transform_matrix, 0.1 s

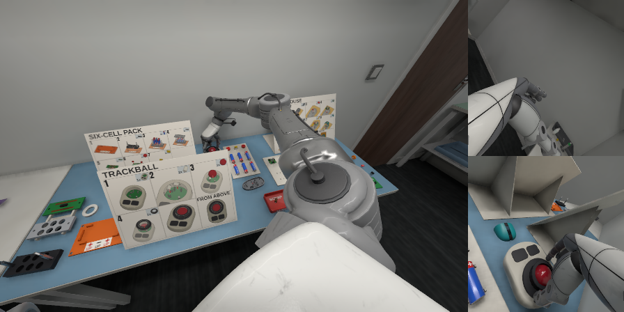R 667 -451 56, 0 0 -100, 9 100 0, 46, tips 12 8 134, 16 93 135, 7 47 80, -11 43 71. L 458 414 513, 90 42 -9, 42 -91 0, 104, tips 9 10 133, 25 -112 135, 6 -113 135, -11 -113 131. Base. Head -46 43. Camera 114 -61 638, 50 -52 -69, -72 -70 0
right matrix: -0.996 0.090 -0.004 0.667 0.090 0.996 0.004 -0.451 0.004 0.003 -1.000 0.056; gripper: 0.046; thumb: 0.012 0.008 0.134; index: 0.016 0.093 0.135; middle: 0.007 0.047 0.080; ring: -0.011 0.043 0.071
left matrix: 0.083 0.417 0.905 0.458 0.035 -0.909 0.416 0.414 0.996 -0.003 -0.090 0.513; gripper: 0.104; thumb: 0.009 0.010 0.133; index: 0.025 -0.112 0.135; middle: 0.006 -0.113 0.135; ring: -0.011 -0.113 0.131
base: 0.000 0.000 0.000
head: -0.798 0.758

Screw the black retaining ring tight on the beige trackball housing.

right matrix: -0.996 0.090 -0.004 0.667 0.090 0.996 0.003 -0.452 0.004 0.002 -1.000 0.056; gripper: 0.040; thumb: 0.013 0.011 0.134; index: 0.016 0.088 0.135
left matrix: 0.082 0.417 0.905 0.458 0.036 -0.909 0.416 0.414 0.996 -0.001 -0.090 0.513
head: -0.796 0.758
